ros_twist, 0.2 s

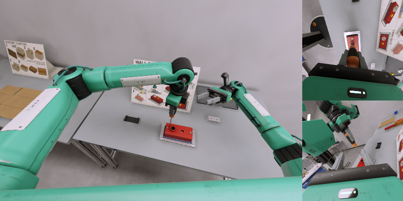R 534 -288 222, -35 94 2, 86 33 -39, 55. L 466 -121 237, 0 0 -100, 85 -53 0, 29. Base. Head -2 49. Camera 134 -6 684, 66 -3 -75, -4 -100 0

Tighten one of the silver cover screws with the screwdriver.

right_twist: {linear: {x: -0.003, y: 0.008, z: 0.004}, angular: {x: 0.00, y: 0.00, z: 0.00}}
right_gripper: {position: 0.055}
left_twist: {linear: {x: 0.000, y: 0.008, z: 0.003}, angular: {x: 0.00, y: 0.00, z: 0.00}}
left_gripper: {position: 0.000}
cmd_vel: {linear: {x: 0.000, y: 0.000}, angular: {z: 0.00}}
head: {pan: 0.00, tilt: 0.00}
